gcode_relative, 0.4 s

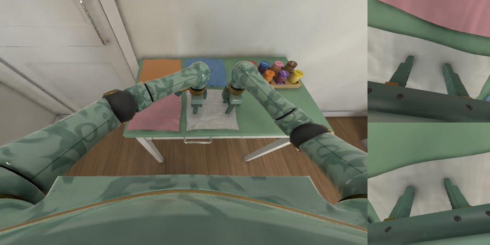R 502 -222 833, 0 -1 -100, -100 -1 0, 57. L 499 -56 835, 1 0 -100, 100 1 1, 56. Base. Head 0 62. Camera 131 0 1353, 47 0 -88, 0 -100 0

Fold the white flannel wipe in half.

T1 G91 G1 X0.0 Y0.0 Z0.0 A0.0 B0.0 C0.0 S56.4
T2 G91 G1 X0.0 Y0.9 Z-3.1
